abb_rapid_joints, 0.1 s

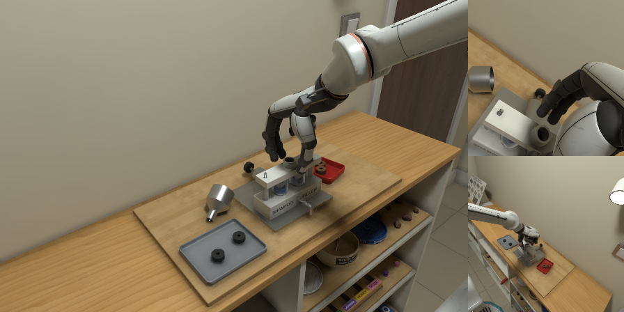R joints 2 -8 128 -6 27 -8, 559 7 141, 1 0 -100, 100 -2 1, 54, tips 21 29 177, 34 104 179, 9 104 178, -14 57 86, -31 56 79. Torso joints 504. Base. Camera 63 507 577, 70 -49 -52, -59 -81 -4
MoveAbsJ [1.8,-8.5,127.9,-5.8,26.9,-8.5], vmax, fine, tool0;
g_MoveTo 54.1;
Set_thumb [21.3,28.7,176.7];
Set_index [33.6,104.0,178.6];
Set_middle [9.1,104.1,177.8];
Set_ring [-13.8,57.2,85.7];
Set_little [-30.8,56.4,79.0];
Set_torso [503.6];
Set_base [0.0,0.0,0.0];

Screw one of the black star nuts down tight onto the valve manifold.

MoveAbsJ [1.6,-10.0,126.0,-6.9,31.0,-9.6], vmax, fine, tool0;
Set_thumb [21.4,29.0,176.7];
Set_index [33.3,104.2,177.7];
Set_middle [9.1,104.3,177.8];
Set_ring [-14.2,57.1,90.6];
Set_little [-30.0,55.9,82.7];
